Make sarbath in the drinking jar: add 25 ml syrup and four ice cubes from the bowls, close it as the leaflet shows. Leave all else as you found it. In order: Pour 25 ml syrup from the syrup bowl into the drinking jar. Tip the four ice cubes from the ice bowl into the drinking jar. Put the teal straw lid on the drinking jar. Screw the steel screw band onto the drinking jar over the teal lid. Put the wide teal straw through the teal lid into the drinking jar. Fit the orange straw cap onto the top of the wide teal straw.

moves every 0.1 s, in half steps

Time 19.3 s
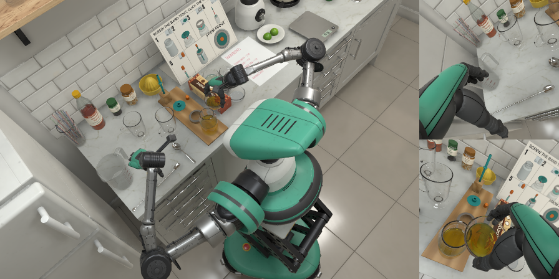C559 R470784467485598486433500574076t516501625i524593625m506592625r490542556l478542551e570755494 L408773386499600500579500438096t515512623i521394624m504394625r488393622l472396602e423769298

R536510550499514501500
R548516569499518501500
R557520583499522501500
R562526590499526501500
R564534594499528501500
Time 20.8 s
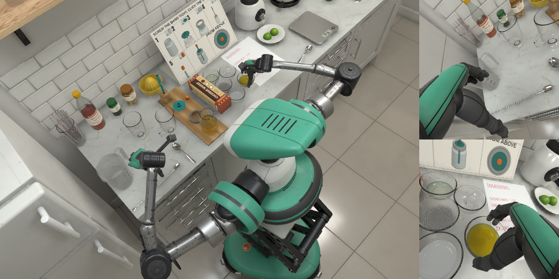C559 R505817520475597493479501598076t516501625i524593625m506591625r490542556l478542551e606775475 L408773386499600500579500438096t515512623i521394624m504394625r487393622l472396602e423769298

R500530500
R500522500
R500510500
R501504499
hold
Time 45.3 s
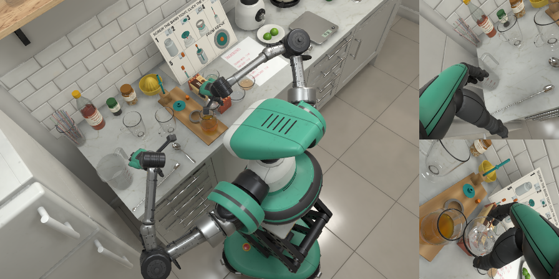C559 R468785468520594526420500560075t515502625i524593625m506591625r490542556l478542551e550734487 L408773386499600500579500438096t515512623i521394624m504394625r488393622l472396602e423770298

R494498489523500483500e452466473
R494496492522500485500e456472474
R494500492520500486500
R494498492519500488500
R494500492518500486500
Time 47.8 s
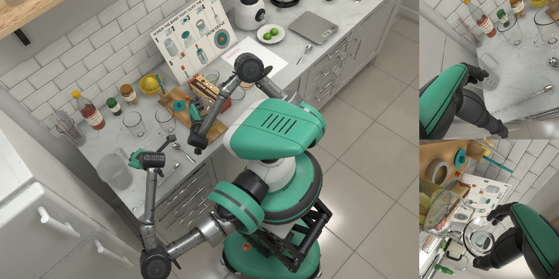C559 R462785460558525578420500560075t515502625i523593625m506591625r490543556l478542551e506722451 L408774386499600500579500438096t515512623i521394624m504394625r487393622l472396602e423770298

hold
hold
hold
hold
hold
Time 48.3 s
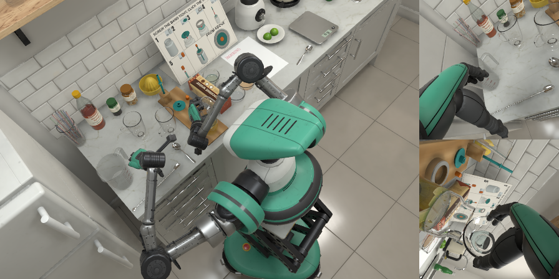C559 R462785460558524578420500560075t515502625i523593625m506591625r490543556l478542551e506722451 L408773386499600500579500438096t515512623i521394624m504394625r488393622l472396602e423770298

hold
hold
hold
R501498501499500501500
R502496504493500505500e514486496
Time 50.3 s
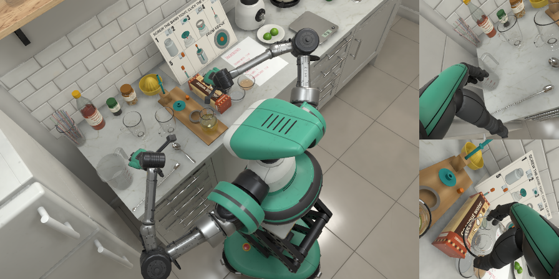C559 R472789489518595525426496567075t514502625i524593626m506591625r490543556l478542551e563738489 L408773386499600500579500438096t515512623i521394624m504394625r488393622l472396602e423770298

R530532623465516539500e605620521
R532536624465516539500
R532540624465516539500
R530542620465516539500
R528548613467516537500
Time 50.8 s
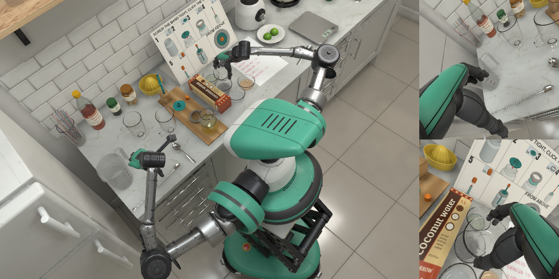C559 R479799520484598492439496579075t514502625i524593626m506591625r490543556l478542551e586763489 L408773386499600500579500438096t515512623i521394624m504394625r488393622l472396602e423770298

R524552596471514533500t502527499i498483500
R519556578476512527500
R512558556484508521500
R508556536490506515500
R502550515
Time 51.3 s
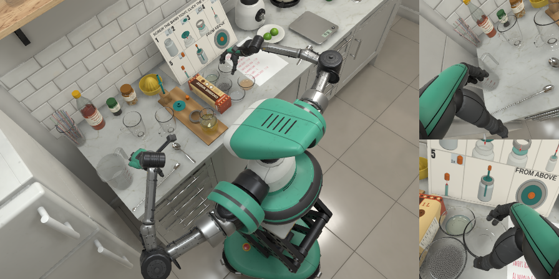C559 R483814539461589476447500585075t514502625i524593625m506591625r490543556l478542551e590769488 L408773386499600500579500438096t515512623i521394624m504394625r488393622l472396602e423770298

R499542504497500503500
R499532499
R500524500t503527499m500488499
R500514500
hold
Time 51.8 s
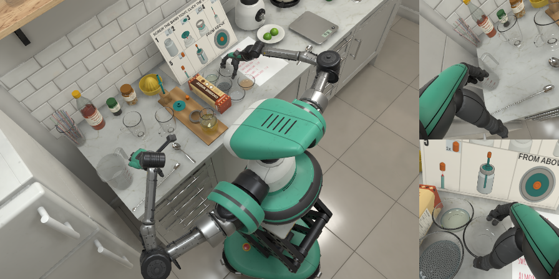C559 R483822539460588475447500585075t515501625i524593625m506591625r490543556l478542551e589769488 L408773386499600500579500438096t515512623i521394624m504394625r488393622l472396602e423770298

hold
hold
hold
hold
hold
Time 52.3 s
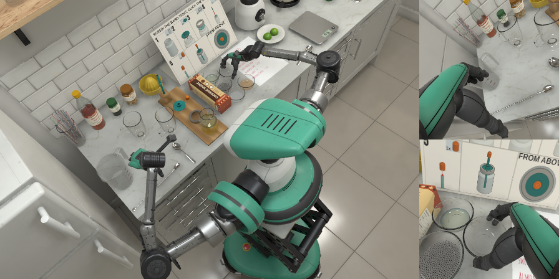C559 R483822539460588475447500585075t515501625i524593625m506591625r490543556l478542551e589769488 L408773386499600500579500438096t515512623i521394624m504394625r488393622l472396602e423770298

hold
Rt501514501i499492501m500494500
Rt500499500i500499500m500499500
Ri500501500m500501500
Rt500499500i500501500m500502500
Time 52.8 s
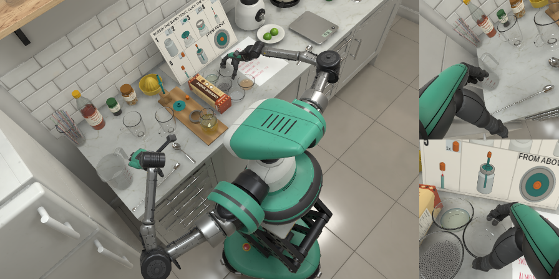C559 R483822539460588475447500585078t515499625i524594625m506591626r490543556l478542551e589769488 L408773386499600500579500438096t515512623i521394624m504394625r487393622l472396602e423770298

Rt500499500i500502500m500503500
Rt500498500i500503500m500503500
Rt500491499i499506501m500510500r500499502l500499503
Rr500498506
Ri500505500r500499505l501498506
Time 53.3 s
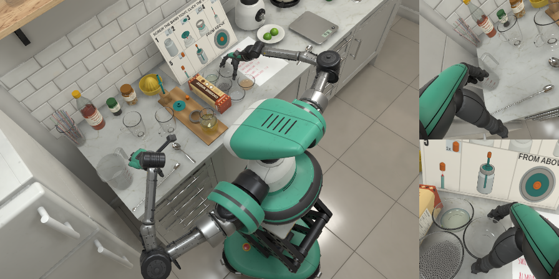C559 R483822539460588475447500585095t515491624i523601626m506601626r490542558l478541553e589769488 L408773386499600500579500438096t515512623i521394624m504394625r488393622l472396602e423770298

Rt500499500r500499503l500499504
Rr500500502l500500502
Rr500500502l500500502
R499494499r500500502
R499486499r500500502
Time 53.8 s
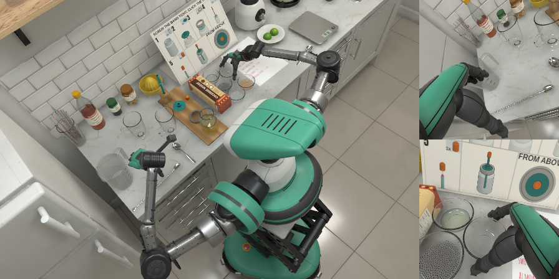C559 R483822539460588475447500585096t515490624i524602626m506603626r490541563l478540558e589769488 L408773386499600500579500438096t515512623i521394624m504394625r488393622l472396602e423770298

R500474500r500500502l501500502
R503460500
R501454499r500499501
R499462499r500499501
R499476499
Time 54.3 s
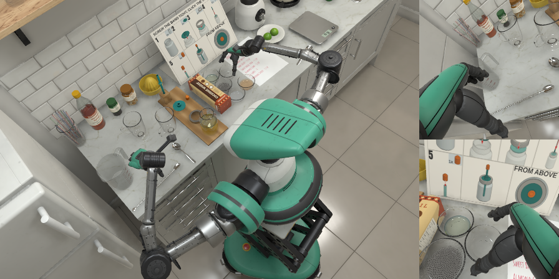C559 R483813539460588475447500585096t515490624i524602626m506603626r490540565l479539559e589769488 L408773386499600500579500438096t515512623i521394624m504394625r488393622l472396602e423770298

R500490500
hold
hold
hold
R490492491501502499500t500507501i500497500m500495500
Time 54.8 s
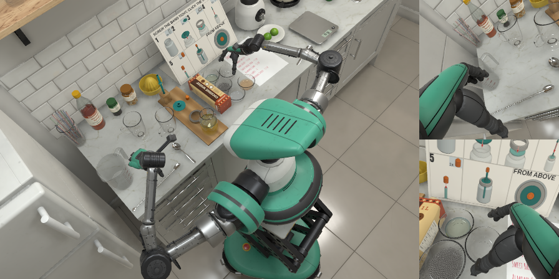C559 R483811539460588475447500585096t515490624i524602626m506603626r490540566l479539560e589769488 L408773386499600500579500438096t515512623i521394624m504394625r488393622l472396602e423770298

R476484482502504494500t500513501i500491500m500489500
R455472466504506490500t500513501i500491500m500489500
R436464451506510487500t500510500m500489500
R417460437507512483500t500509500i500494499m500488500e429448523
R402462429509514481500t500509499i500491499m500488499e405432523
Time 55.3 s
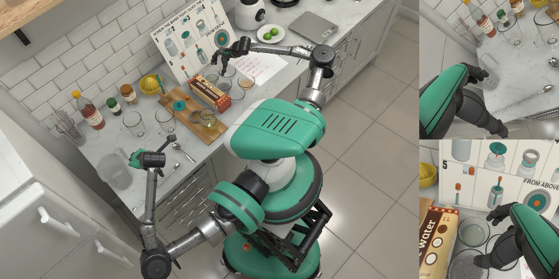C559 R470805529468593481453502588068t515506625i524591626m506588626r490540566l479539560e580762492 L408773386499600500579500438096t515512623i521394624m504394625r488393622l472396602e423770298

R396470424510514480500t500509500i500490500m500495500 Le503494497
R395482420510516480500t500502500i500496500m500496500
R395494420509516481500t500503500i500495500
R396510421507514480500t500504499i500497499m500496499
R396526424509514478500t500500499i500498500m500499500
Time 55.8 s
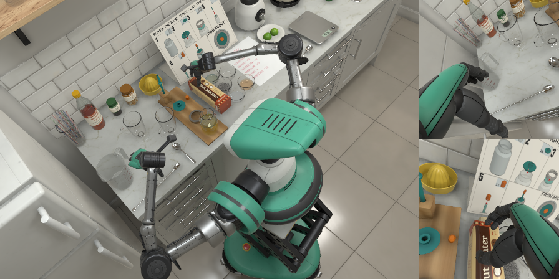C559 R443802509484598492466502594050t515515625i524580625m506579625r490540566l479539560e545746492 L408773386499600500579500438096t515512623i521394624m504394625r488393622l472396602e423769298

R401538425510514480500t500504500i500498500m500497500
R415548436509512484500t500499500i500499500m500501500
R432548447508510485500i500499500
R454538465506508490500
R472526478502504494500
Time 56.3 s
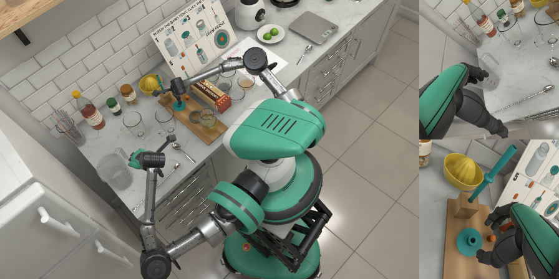C559 R423813494499600500476500597049t515515624i524579625m506579625r490540566l479539560e513748481 L408774386499600500579500438096t515512623i521394624m504394625r487393622l472396602e423769298

R490514491501502499500
R497504497
hold
hold
R501506499t500503500i500497500m500498500
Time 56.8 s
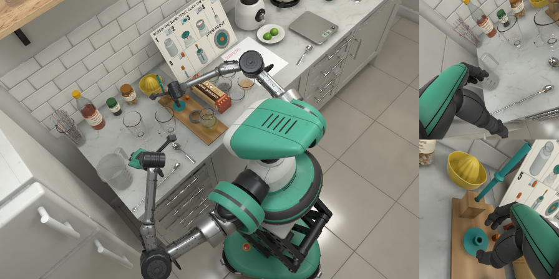C559 R421815493500600500477500597049t515515624i524579625m506579625r490540566l479539560e511749479 L408773386499600500579500438096t515512623i521394624m504394625r488393622l472396602e423769298

R503516500t500508500i500492500m500492500
R501528501t500512500i500488500m500489500
R501534501t500511500i500488500m500489500
R500530500500498500500t500510500i500488500m500489500e496506499
R501520499t500509500i500489500m500489500
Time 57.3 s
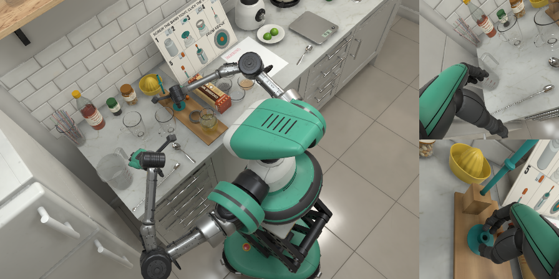C559 R421822493500600500477500597022t515528624i524564626m506566625r490540566l479539560e510751480 L408774386499600500579500438096t515512623i521394624m504394625r488393622l472396602e423769298

R500508497t500509500i500495500m500493500
Rt500498500i500499500m500495500
R500502500t500504499i499497499m500499499
Rt501509496i499493497m500496497r500500497l500500498
Rt501515495i499493497m500496497
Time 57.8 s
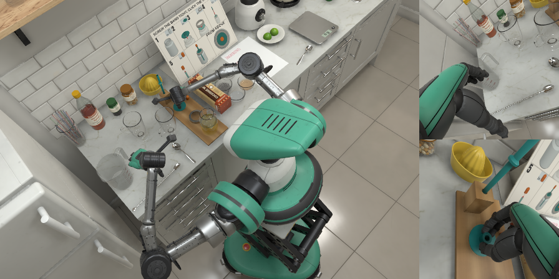C559 R421823493500600500476500597015t515530624i524559625m506561625r490540565l479539559e510751479 L408773386499600500579500438096t515512623i521394624m504394625r488393622l472396602e423769298

Rt501516495i499493498m500495498l501500497
Rt501514496r500500497
Rm500494498l501500498
Ri498492497r500500497l500500498
Rr500500497l500500498
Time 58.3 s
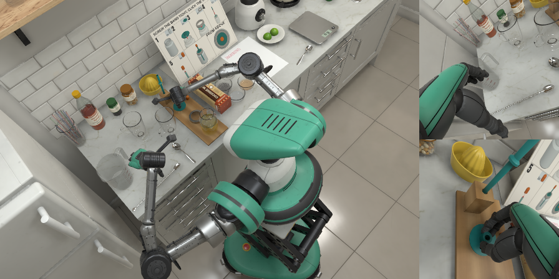C559 R421823493500600500476500597013t515531624i524559625m506561625r491540561l479540555e510751479 L408773386499600500579500438096t515512623i521394624m504394625r488393622l472396602e423769298

R500498500
R501492499i499493498r500501497l500500498
R503482500
R508466494
R516450488t502514496r499501499l500501498
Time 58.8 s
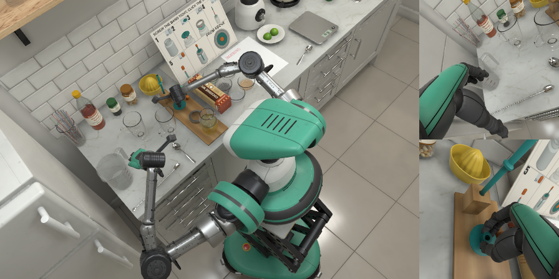C559 R422820492500600500476500597013t515531624i524559626m506561625r491541557l479540553e511749480 L408773386499600500579500438096t515512623i521394624m504394625r488393622l472396602e423769298

R529432480
R541422472
R553416461r500501499l500501499
R564418452499502499500
R572424446
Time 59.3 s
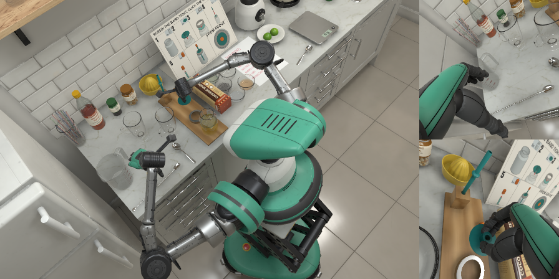C559 R433800484499600500477499597013t515532624i524559626m506561625r490542556l478541551e522738482 L408773386500600500579500438096t515512623i521394624m504394625r488393622l472396602e423769298

R577434443
R580448440e557464502
R581460438e554468500
R576474444
R564488452
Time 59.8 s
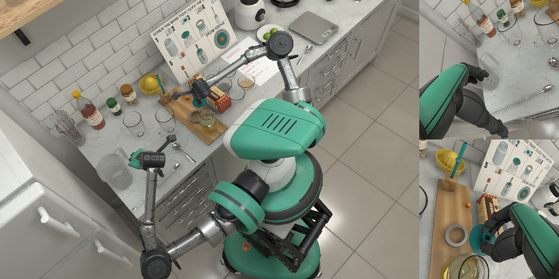C559 R454787469499600501477499597013t515532624i524559626m506561625r490542556l478541551e536730482 L408773386500600500579500438096t515512623i521394624m504394625r488393622l472396602e423769298

R545498468
R529502480
R512502489
R504500496
hold
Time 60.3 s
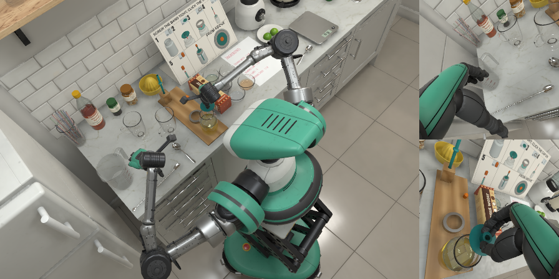C559 R461787464500600500477500597013t515532624i524559626m506561625r490542556l478541551e540729483 L408773386499600500579500438096t515512623i521394624m504394625r488393622l472396602e423769298

hold
R499502492
R498504485
R496508475501500501500
R495510469503500503500
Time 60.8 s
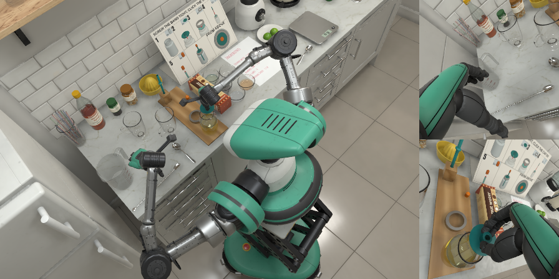C559 R460788461500600500477500597013t515532624i524559626m506561625r490542556l478541551e538729482 L408773386499600500579500438096t515512623i521394624m504394625r488393622l472396602e423769298

R496510475
R498508485
R499508492
R501510496
R500510500
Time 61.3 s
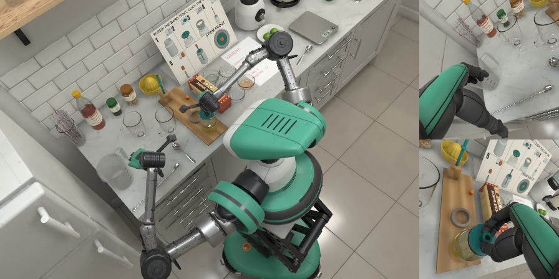C559 R460790456499600501477498597013t515532624i524559626m506561625r490542556l478541551e534728481 L408773386499600500579500438096t515512623i521394624m504394625r488393622l472396602e423769298

R500510500
R500508500
hold
R500502500
hold
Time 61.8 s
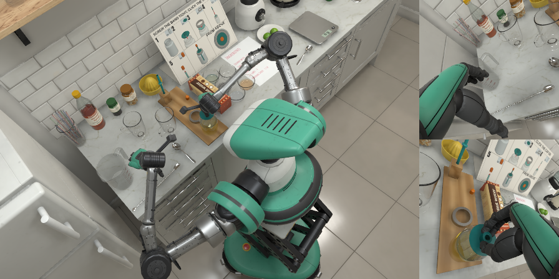C559 R459792457499600501477498597013t515532624i524559626m506561625r490542556l478541551e534729481 L408773386499600500579500438096t515512623i521394624m504394625r487393622l472396602e423769298

hold
Rt502510497i499494498m500495498r500501500 L499504510505500497500
Rt501503499i500498499m500498499 L497510524512498492500
R500498500t500499500i500501500m500501500r500499500 L500518543520496486500
R501494501t500499500i500502500m500502500r500499500 L504526562530496481500
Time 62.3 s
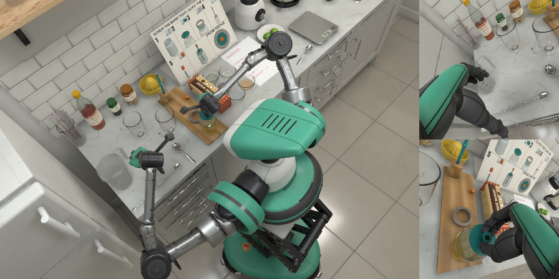C559 R460792456499600501477498597015t515530624i525560626m506561625r490543556l478541551e534729481 L408776391505600508580501439096t515512623i521394624m504394625r488393622l472396602e423770298

R502480504499496501500t500499500i500502500m500502500 L510536579541494475500
R505466507500492500500t500498500i500502500m500502500e524490500 L521544588548494470500
R509446516500482500500t500494500i500507500m500505500r500500501l500499501e544490504 L532548590549494469500
R513434530500470500500t500489500i499513500m500511500r500498503l501497503 L541552587552492469500
R511444547500458500500t500485500i499517500m500515500r500499506l501498505 L550552585552492469500
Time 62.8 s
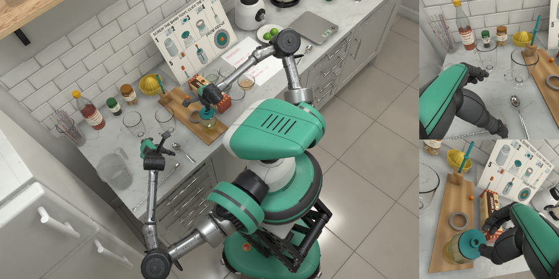C559 R461782460499600501464499593028t515524624i524567626m506568625r490541557l478540552e543728483 L415787415528584547583504445096t515512623i521394624m504394625r487393622l472396602e423776298

R508470560500450500500t500482500i499518500m500518500r500499504 L560554580552492469500
R500514564500444500500t500481500i500518499m500518500r500500503 L567556575552492469500e501540511
R488554559500440500500t500481500i500518499m500518500r500500502l500501503 L575556569550492467500e501564517
R474588544501440499500t500482500i500518500m500518500 L583554560552494466500e510594528
R465606530501440499500i500512500r500500502l500500503 L587552550550494467500e530626532
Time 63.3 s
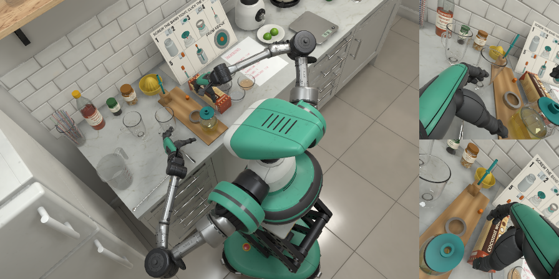C559 R459788475499600500423499564085t515496624i524597625m506596625r490540563l479540557e559743491 L434800436543544579587503451096t515512623i521394624m504394625r487393622l472396602e424792302

R456610514500440500500i500506500m500507500r500500502 L582544538546492472500e554636529
R449606503499442501500t500499500 L570536527540492476500e572630524
R449592495500448500500r500500502 L551524515527494484500e570598514
R451576492500456500500 L533516508515496489500
R461550490499470501500 L516506503508498494500
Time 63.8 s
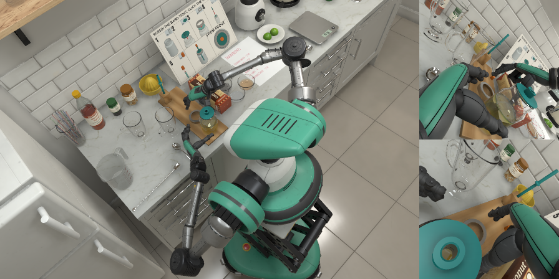C559 R447813476500600500402500520096t515491624i524603625m506603625r490540565l479539559e552753495 L451807443545511589589500455096t515512623i521394624m504394625r488393622l472396602e439820307

R474532490499480501500
R485514492
hold
hold
R501500499
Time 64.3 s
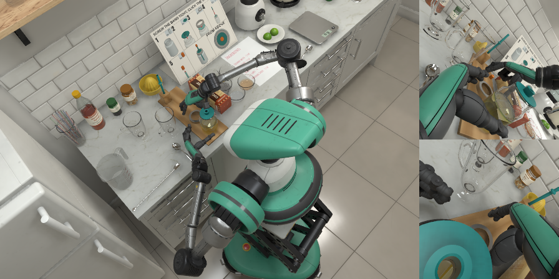C559 R443817475500600499401500511096t515491624i524603625m506603625r490540566l479539559e549755495 L451808443544509589590500455096t515512623i521394624m504394625r488393622l472396602e440821307

hold
hold
R500506500t500504500i500499500m500497500 L504502504
R499514499501500499500t500509500i500493500m500492500 L509502511
R499524499t500512500i500489500m500488500 L517504520
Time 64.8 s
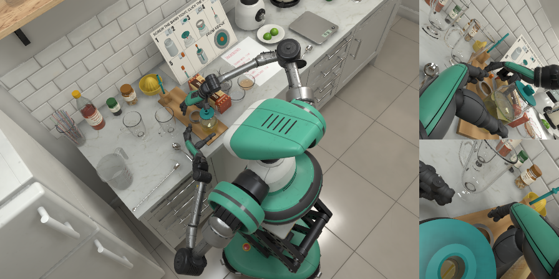C559 R443818475500600500401500511090t515495624i524600626m506600625r490540566l479539559e548755495 L452808444544509589590500455096t515512623i521394624m504394625r488393622l472396602e441822309

R500532500t500512500i500489500m500488500 L520506529
R501530501501500501500t500513500i500489500m500488500 L522508536
R500520500t500513500i500489500m500488500 L521508540
Rt500502500i500489500m500501500 L519508539
Rt501515499i500496500m500495499r500500499 L516506533e505516537
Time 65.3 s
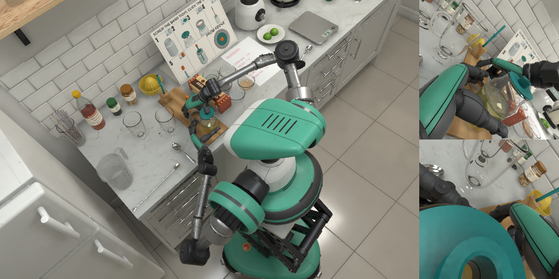C559 R443824475499600500401499512066t515505624i524587626m506587626r490540566l479539559e547757496 L458810453544509589589500455096t515512623i521394624m504394625r488393622l472396602e444829319

Rt502530497i499491500m500488498r500500497l500500497 L511504523e502508525
Rt503543491i498485499m499481496l501500497 L508502512
Rt503541492i498483499r500500497 L503502505
Rt503540491i498481498m500480496r500500497l501501498
Rl500500498
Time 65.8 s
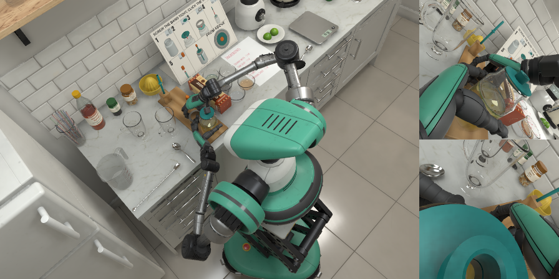C559 R443824475500600500401500511064t515508624i524587625m506587625r491540562l479539556e547757496 L460811456544509589590500455096t515512623i521394624m504394625r488393622l472396602e445831323

Rr499500497l500500498
R500502500r499500497l500500498 Lt500498501i500502501m500503500r500503500l500502501
R501494501 Lt500492501i500508501m500508500r500508500l500506503
R504484501r500501498l500501498 Lt500489501i500511501m500512500r500512500l500508504
R515464508e520484499 Lt500488500i500513500m500512500r500512500e499500501
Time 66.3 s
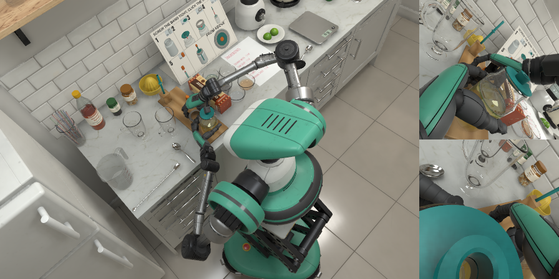C559 R443823475500600500401500511064t515508624i524587625m506587625r490540558l479540553e548757496 L459811457544509589590500455088t515505624i521402626m504401625r488401622l472401605e445831323

R529446512 Lt500488500i500511500m500512500r500512500l500504502
R548428521r500501499l500501499 L501498499t500498500i500501500m500501500r500506500l501506503
R564416527 Lt500485501i500506501m500503500r500502500l501506503
R574408528 Lt501467498i500516500m500509499r500504500l500507502
R577402525r500501499 Lt502457494i499522499m500513499r500505500l500505501
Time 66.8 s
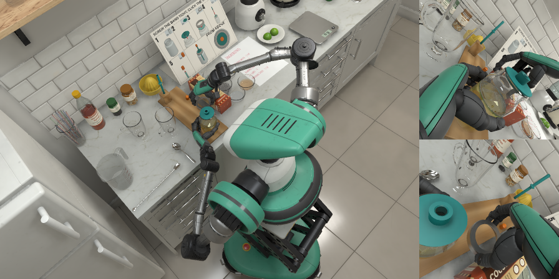C559 R456804481499600501401499512064t515508624i524587625m506587625r490541557l478541551e565754494 L459811456544509589589500455074t515497625i521409626m504408625r487407621l473410609e444831323

R569398513 Ll500502501
R557398499e542488486
R533410475e515474489 Li500521499r501506500
R506430451
R472466432498500496500 Ll500501500
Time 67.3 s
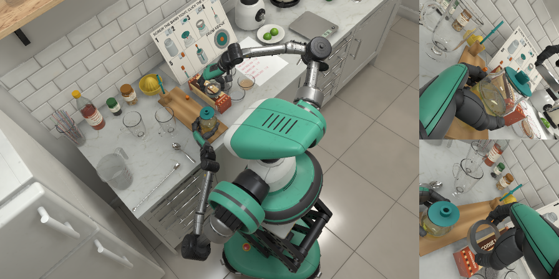C559 R468780478499600501401499512064t515508624i524587625m506587625r490542556l478541551e574751492 L459811456544509589590500455073t515497625i521410625m504409625r487408621l473411609e444830323

R447496427
R438522431
R443534441e436472497
R458532457
R474522475
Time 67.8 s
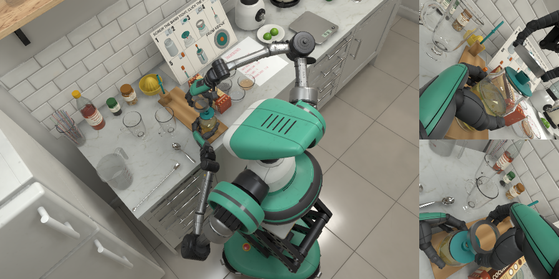C559 R454785462501600500401501512064t515508624i524587625m506587625r490542556l478541551e557743491 L459811456544509589590500455073t516497625i521410625m504409625r488408621l473411609e444831323

R488510489
hold
hold
hold
hold
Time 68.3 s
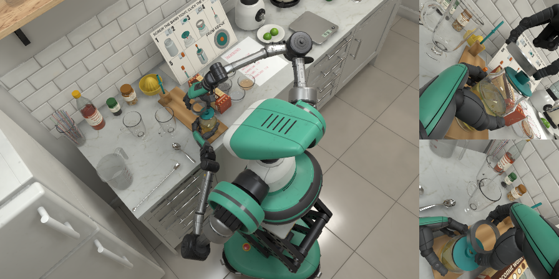C559 R453786460501600500401501512064t515508624i524587625m506587625r490542556l478541551e555742491 L459811456544509589590500455073t516497625i521410625m504409625r488408621l473411609e444831323

hold
hold
hold
R508498497
R518498492
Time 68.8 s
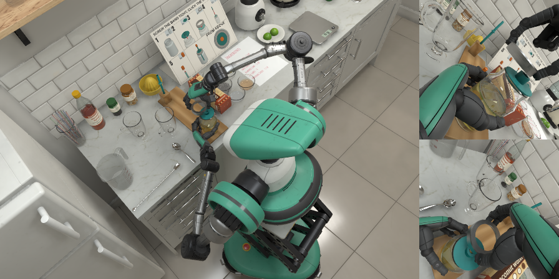C559 R453786460501600500401501512064t515508624i524587625m506587625r490542556l478541551e556743491 L459811456544509589590500455073t516497625i521410625m504409625r488408621l473411609e444831323

R526500489 L501498499
R530502487
R526506489
R518510492
R510514495
